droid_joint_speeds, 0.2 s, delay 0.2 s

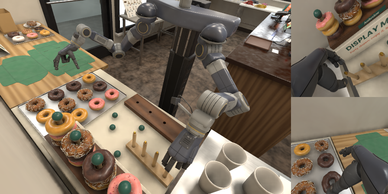R joints 67 44 -42 97 40 -80 39, 539 -407 152, 31 39 -87, 79 -62 0, 96, tips 15 -12 123, 23 106 124, 6 106 125, -10 40 66, -21 39 59. L joints 56 68 -56 80 53 -80 9, 593 368 174, 0 0 -100, -100 0 0, 40, tips 15 -19 124, 24 -74 125, 6 -74 125, -10 -40 66, -22 -39 59. Torso joints 581. Base. Camera 868 415 689, -60 -42 -68, -64 76 9

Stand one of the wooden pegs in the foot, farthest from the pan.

[0.00, 0.01, 0.00, 0.00, 0.00, -0.01, 0.00, 0.00, 0.000, 0.000, 0.000, 0.000, 0.000, 0.000, 0.000, 0.000, 0.000, 0.000, 0.000, 0.000, 0.000, 0.000, 0.000, 0.06, -0.18, -0.19, -0.04, -0.08, 0.26, -0.03, 0.69, 0.000, -0.013, 0.000, 0.000, 0.013, 0.000, 0.000, 0.012, 0.000, 0.000, 0.000, 0.000, 0.000, 0.000, 0.000, -0.003, 0.000, 0.000, 0.00]
